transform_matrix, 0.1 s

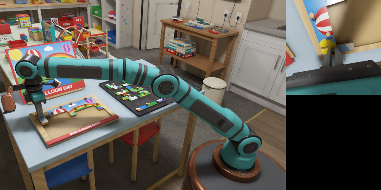R 252 1013 827, 0 0 -100, -93 -38 0, 11. Camera -649 838 1422, 82 -28 -50, -29 -96 6
matrix: 0.379 -0.925 0.002 0.252 -0.925 -0.379 -0.002 1.013 0.003 -0.001 -1.000 0.827; gripper: 0.011

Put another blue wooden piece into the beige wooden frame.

matrix: 0.386 -0.922 0.001 0.252 -0.922 -0.386 -0.003 1.013 0.003 0.001 -1.000 0.823; gripper: 0.000
